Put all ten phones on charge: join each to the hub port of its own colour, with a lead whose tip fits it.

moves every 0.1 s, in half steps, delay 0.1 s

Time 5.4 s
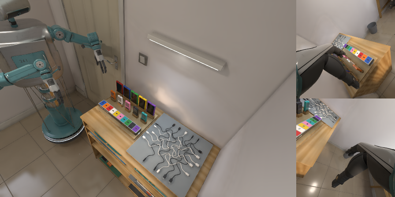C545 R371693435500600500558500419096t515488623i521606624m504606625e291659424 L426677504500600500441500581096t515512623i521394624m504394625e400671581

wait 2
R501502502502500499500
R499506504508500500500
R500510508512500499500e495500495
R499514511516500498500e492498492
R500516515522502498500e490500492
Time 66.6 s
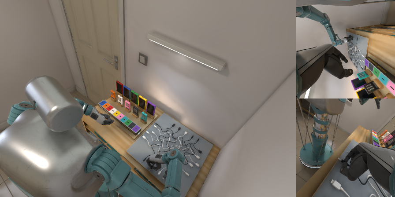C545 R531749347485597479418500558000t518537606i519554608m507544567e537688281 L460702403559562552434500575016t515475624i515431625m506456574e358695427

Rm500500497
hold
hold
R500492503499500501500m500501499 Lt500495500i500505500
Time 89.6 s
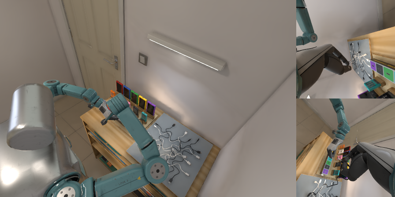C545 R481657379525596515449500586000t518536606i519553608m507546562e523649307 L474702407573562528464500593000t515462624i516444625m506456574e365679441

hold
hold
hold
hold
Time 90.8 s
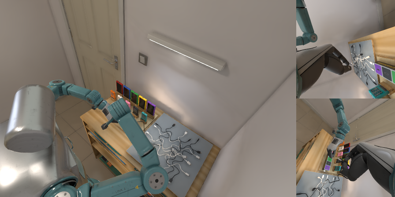C545 R483658375526596514453500588000t518536606i519553608m507546562e522651302 L477704404575562525469500595000t515462624i516444625m506456574e371681442

R501550503e508558516 L502550501e502560501
R498548499e507554514 L500548500500500500500e504558502
R498538499e507544514 L498538499e505552504
R499520497e507530516 L498522499e504542506
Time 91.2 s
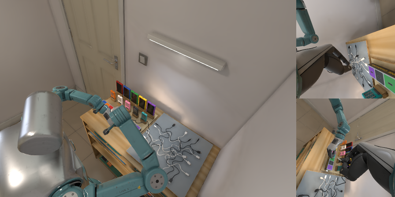C545 R484669375526596514453500588000t518536606i519553608m507546562e524663305 L478715404575562524469500595000t515462624i516444625m506456574e372694442

L500504500
R496498498
hold
hold
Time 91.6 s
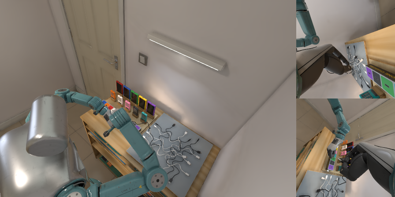C545 R483671375526596514453500588000t518536606i519553608m507546562e525667307 L478717404575562524469500595000t515462624i516444625m506456574e372700443

hold
hold
Lt500502501i500496501
Lt499515503i498482503
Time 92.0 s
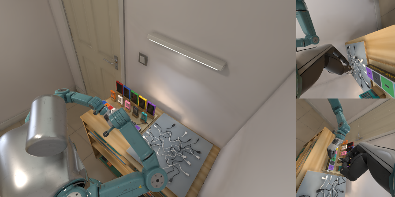C545 R483672375526596514453500588000t518536606i519553608m507546562e525667307 L478717404574562524469500595000t515462624i516444625m506456574e372700443

Lt499532503i498465502
Lt500542499i499458498
Lt501535495i501469495
hold
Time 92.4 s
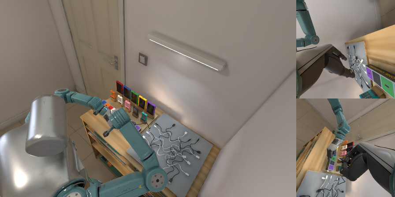C545 R483672375526596514453500588000t518536606i519553608m507546562e525667307 L478717404574562524469500595043t514492627i514410628m506456574e372700443

hold
Lt500503499
Lt500501500
hold
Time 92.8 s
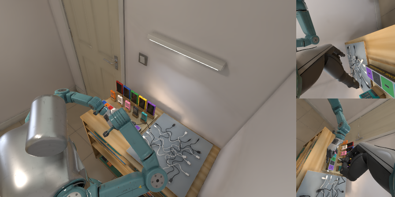C545 R483672375526596514453500588000t518536606i519553608m507546562e525667307 L478717404574562524469500595070t515512623i515399625m506456574e372700443

R503500499 Lt500489502i500503500
R509500495500498500500 L504498500500498500500t500490501i500504500
R518502488501494498500 L510496497500496500500t500492501
R530504480501492498500 L517494496500494500500t500495500i500498499
R542504472501488498500 L521492496500490500500t500494500
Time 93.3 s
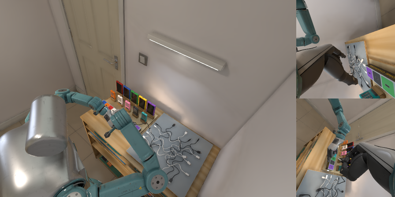C545 R485672374526595514452500588000t518536606i519553608m507546562e526668305 L479717404574562525467500595056t515503624i515406627m506456574e374700443

R556506464503484499500 L528490494499488502500i500496498
R562506460503482497500 L533488494499486502500t500495497i500491498
R565508457502482496500 L535488493500486500500t500494493
R565508457502480496500 L535488493500484500500
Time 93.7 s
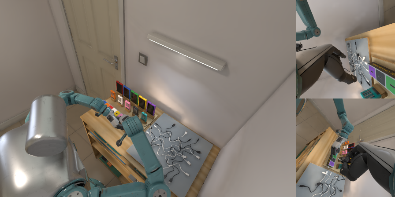C545 R496673367526595519442499582000t518536606i519553608m507546562e528673294 L484715403571563531460500592050t515496624i515405627m506456574e381703442

R565506457502480496500 L535488493499484502500t500497494
R567506458502482496500 L535486493499486502500t500495491
R567506458502482496500 L535488493500486500500t500495491
R562506460502482496500 L538492492500486500500t501494492
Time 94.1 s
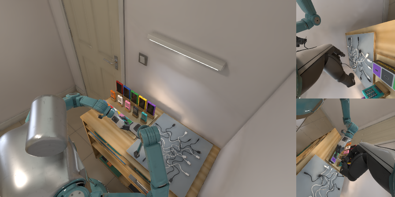C545 R510674358525594524431499573000t518536606i519553608m507546562e529678282 L492712402567564539450500587047t515489615i515399625m506456574e392705439

R550506467501486498500t501509496 L548498489499490502500t501495496
R541506474501488498500 L558504485499494502500
R528504484501492498500 L569516481498498504500t500496499
R515502489499496497500 L579524476498502504500t501494499
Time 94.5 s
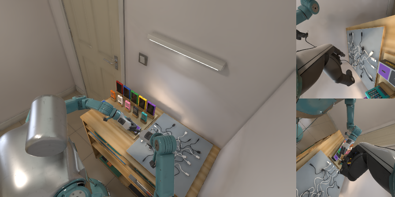C545 R521675351523593528424499564000t518536606i519553608m507546562e528680275 L502712399563565543443500582040t517483607i515399625m506456574e404706435

L588532471497506503500t500495500
R503500499 L588534471497508501500t500497500
L575532475499506502500
L560524481499504502500
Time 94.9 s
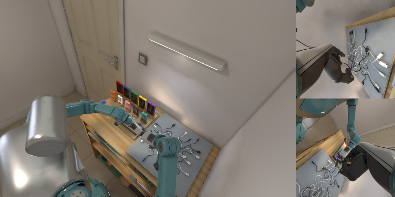C545 R524676349524593528422500563000t518536606i519553608m507546562e528680274 L522719393562567540446500584035t517477607i515399625m506456574e421705425

L540516486497504501500t500503500i500502501
L523510492t500496498i500515503m500500498
Lt500501500i500502500m500500499
Lt500499500i500500499m500500501
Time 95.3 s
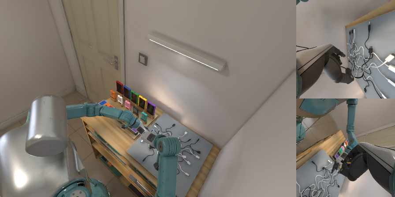C545 R524676349524593528422500563000t518536606i519553608m507546562e528680274 L529722390562568538448500585033t517478606i515404627m506456574e425704421

Lt500501501i500497498m500500501
Li500502499
Li500504500
Li500505499
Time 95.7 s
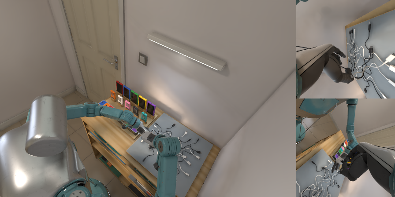C545 R523676349524593528422500563000t518536606i519553608m507546562e528680274 L529722390563568538448500585031t517477607i515407625m506456574e425704421

Lt500505500i500505497
Li500505494
Lt499504500i499505492
Li499504493
Li500504493
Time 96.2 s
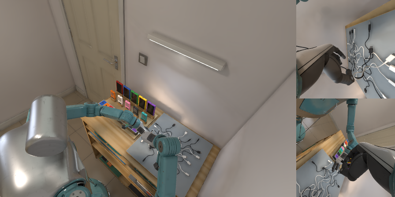C545 R523676349524593528422500563000t518536606i519553608m507546562e528680274 L529722390563568538448500585031t516482607i515416618m506456574e425704421

Li501504493
Li501504493
Li500504495
Li500504498
Li501504499
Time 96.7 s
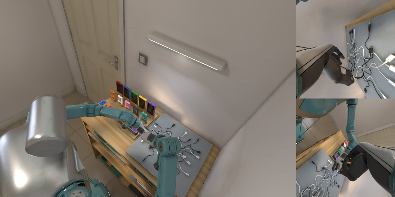C545 R523676349524593528422500563000t518536606i519553608m507546562e528680274 L529722390563568538448500585028t516482607i516422608m506456574e425704421

Li501505500
Li501505500
Li500505500
Li500505500
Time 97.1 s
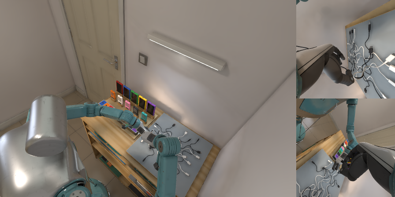C545 R523676349524593528422500563000t518536606i519553608m507546562e528680274 L529722390563568538448500585025t516482607i517428608m506456574e425704421

Li500505500
Li501505500
Li501505500
Li501505500
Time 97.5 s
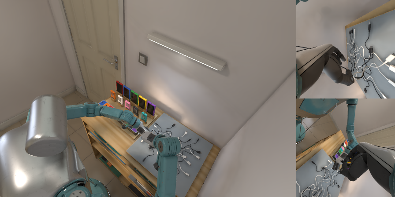C545 R523676349524593528422500563000t518536606i519553608m507546562e528680274 L529722390563568538448500585022t516482607i518435608m506456574e425704421

Li500505500
Li500505500
Li500505500
Li501505500
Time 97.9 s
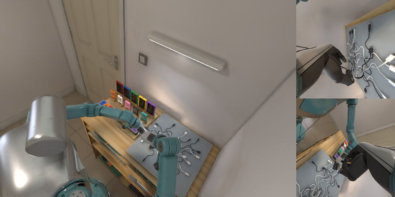C545 R523676349524593528422500563000t518536606i519553608m507546562e528680274 L529722390563568538448500585019t516482607i518440608m506456574e425704421

Li501505500
Li501505500
Lt501497499i500502499
Lt502487497i502510494m500500498
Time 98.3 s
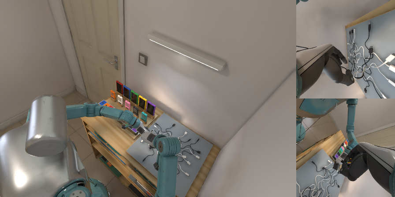C545 R523676349524593528422500563000t518536606i519553608m507546562e528680274 L529722390563568538448500585016t516482607i519446608m506456574e425704421

Lt501498500i500502500m500500501
Lt501496500m500500501
Lt500497501
hold
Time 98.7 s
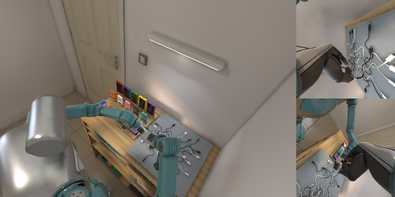C545 R523676349524593528422500563000t518536606i519553608m507546562e528680274 L529722390563568538448500585008t517476606i519450607m506457574e425704421

Lt500495500
Lt500495500
Lt500495500
Lt500495500
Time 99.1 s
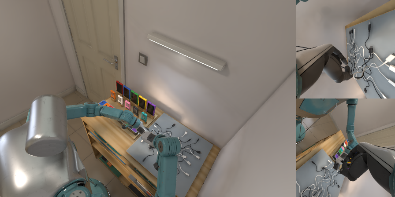C545 R523676349524593528422500563000t518536606i519553608m507546562e528680274 L529722390563568538448500585001t517468606i519449608m506456575e425704421

L496502498t500495500
L487504495498500504500t500495500
L474508489494500508500t500495500
L457514483491500516500t500495500
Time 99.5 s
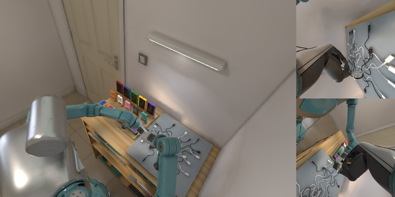C545 R524676349524593528422500563000t518536606i519553608m507546562e528680274 L528722390562569538448500585000t517463607i519449608m506456575e424705422

L443520481490498520500t500495500
L434524486487496521500t501497498i501504498m500500497
L435528495488494519500i501503498
L443526502489494515500m500500497
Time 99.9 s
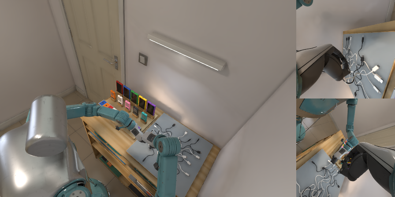C545 R524676349524593528422500563000t518536606i519553608m507546562e528680274 L516727386552579533447500585000t517459607i519448608m506456574e420707424

L458520509494494510500m500500497
L473514508497496507500t500498499m500500497
L485510505498496504500
Lt500499499
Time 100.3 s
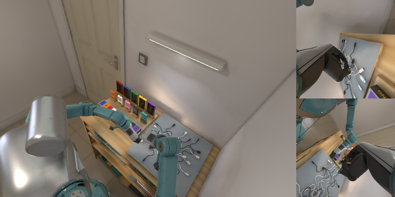C545 R523676349524593528422500563000t518536606i519553608m507546562e528680274 L506731387544584531443500582000t518460606i520449608m506456570e414710426

Lm500500499
L500500500
hold
Lt500499500i499500501
Lt501505507i498490511m500500501
Lt497524517i496470518m500500503
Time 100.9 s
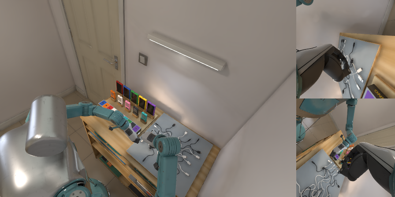C545 R523676349524593528422500563000t518536606i519553608m507546562e528680274 L506732388544585531443500582000t517461607i519448609m506456568e413710427

Lt499540517i496455515m500500502
Lt499543509i498461505m500500505
Lt501526501
Lt499512498i500490497
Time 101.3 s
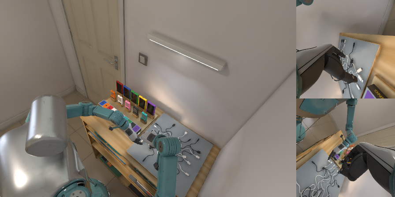C545 R523676349524593528422500563000t518536606i519553608m507546562e528680274 L506732388543585531443500582060t516504625i515401626m506457572e413710427

Lt499505498
hold
hold
L502502501t499493501i500507501
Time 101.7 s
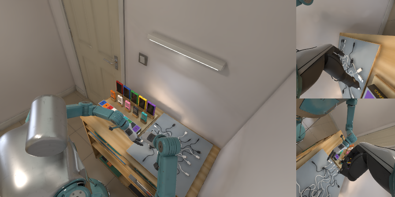C545 R523676349524593528422500563000t518536606i519553608m507546562e528680274 L506732388544585531443500582071t515511623i515395624m506456574e413710427

L503506503t500487502i500514502
L505512504t500483501i500517501
L508516506t500486500i500514500
L510518506t500488500i500512500
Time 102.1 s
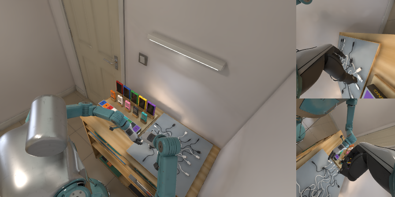C545 R523676349524593528422500563000t518536606i519553608m507546562e528680274 L506734388543585531443500582048t515497624i515411625m506456574e413711426

L510520506t500488500i500513500
L510522506t500486500i500513500
L510522508t500489500i500510500
L510520506t500492500i500505500
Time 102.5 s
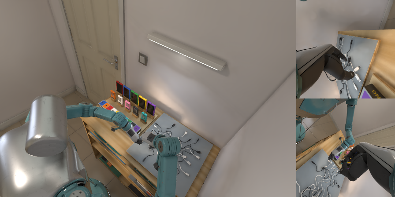C545 R523676349524593528422500563000t518536606i519553608m507546562e528680274 L509738390544585531443500582025t515482624i515427625m506456574e413712425

L508518506499500502500t500499500i500505500
Rt502509496 L507514505t501484496i502519495m500500498
L505508504t500498500i500501500m499500500
Lm500500501
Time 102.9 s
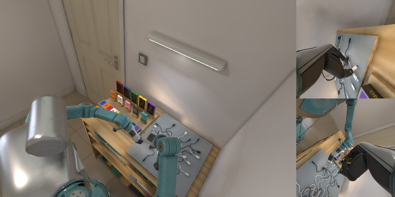C545 R524676349524593528422500563000t518536606i519553608m507546562e528680274 L510741391543585530443500582008t516471623i516440623m506456573e414712425

Lm500500501
hold
hold
Lt500501500i500499500
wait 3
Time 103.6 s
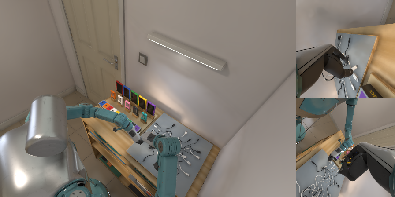C545 R523676349524593528422500563000t519536606i519553608m507546562e528680274 L511742391543585530443500582017t515476624i515431625m506456574e414712424

L504506502t500498500i500502500
L505512504t501492499i501507499m500500499
L508518506t500498500i500501500m499500500
L512522507499502497500t501492498i501508498m500500499
L514526508t500502500i499498500m500500501
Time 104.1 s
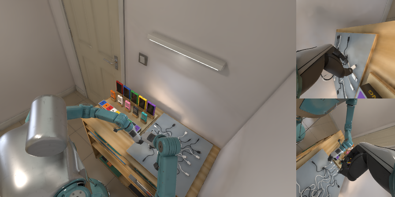C545 R523676349524593528422500563000t519536606i519553608m507546562e528680274 L512744392543585530443500582010t515471624i516435625m506456574e414713424

L511526509i499498501
L510520506
L507514505
L503508503
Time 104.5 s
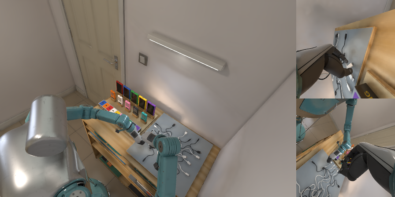C545 R523676349524593528422500563000t519536606i519553608m507546562e528680274 L515749394544585530443501582013t515472624i515433626m506457575e414714422

hold
hold
Lt500498501i500504500
Lt500496501i500506500
Li501507499
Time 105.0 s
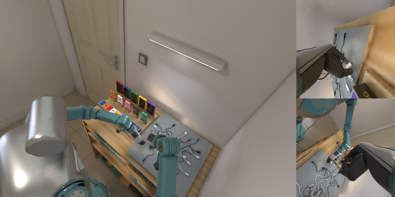C545 R523676349524593528422500563000t519536606i519553608m507546562e528680274 L515750394544585530443501582012t515473624i515434626m506457575e414714422

Lt500494500i501507500
Lt500494500i501506500
Lt499494500i500505500
Lt500498499i500503499
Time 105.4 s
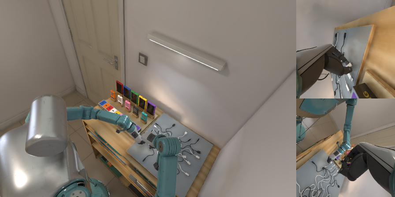C545 R523676349524593528422500563000t519536606i519553608m507546562e528680274 L515750394544585530443501582003t515467625i516442626m506457575e414714422

Lt501487495i502514495m500500498
Lt503476490i505524489m500500497
Lt504468485i506531483m500500497
Lm500500497
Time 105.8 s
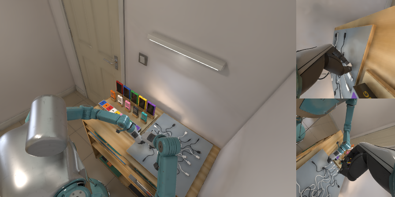C545 R523676349524593528422500563000t519536606i519553608m507546562e528680274 L515750394544585530443501582000t515465624i516444625m506456572e414714422

Lm500500497
Lm500500497
Lm500500497
hold
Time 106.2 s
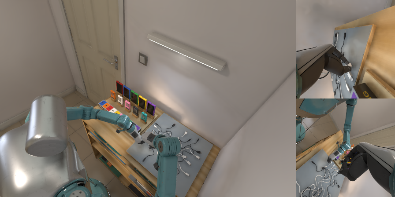C545 R523676349524593528422500563000t519536606i519553608m507546562e528680274 L515750394544585530443501582000t514464624i517444625m506456569e414714422

Lt506470486m500500497
R500498500
R502494501 L498498499m500500497
R504486502503500499500 L496496498
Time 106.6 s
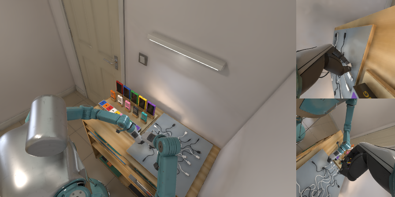C545 R524676349524593528422500563000t519536606i519553608m507546562e528680274 L515750394544585530443501582000t513464624i517444625m506456566e414714422

R509476504 L494494498
R513464505503500497500 L491492496t507470486m500499498
R517450505506498496500 L487488495
R521440506506500496500 L483486493
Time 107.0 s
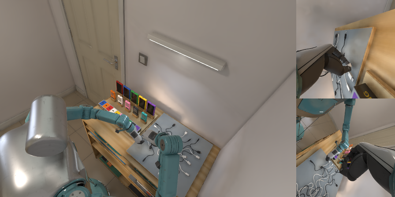C545 R525671350525592530422500563000t519536606i519553608m507546562e529677276 L513749393544585530443501582000t514464624i517444625m506456564e414714423

R521434506507500494500 L483486493
R519432506507500494500e501448513 L483486493
R517432505509500493500e499444502 L484488496
R514432502510500491500t501511496i503488491e498450506 L486490497t508469486
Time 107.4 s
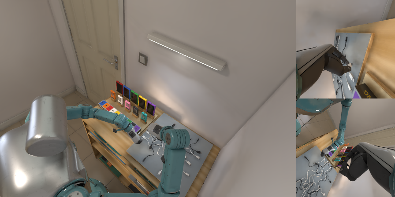C545 R530657352527590535422500563000t519536606i519553608m507546562e529668281 L510746392544585530443501582000t514464624i517444625m506455563e411714424

R510434502510500491500t501513494i503486489e496458509 L488494497
R507434503510500491500t501509496i503489491e495462513 L490496498
R504434500513500490500 L489496500
R503434499513500490500 L489498500
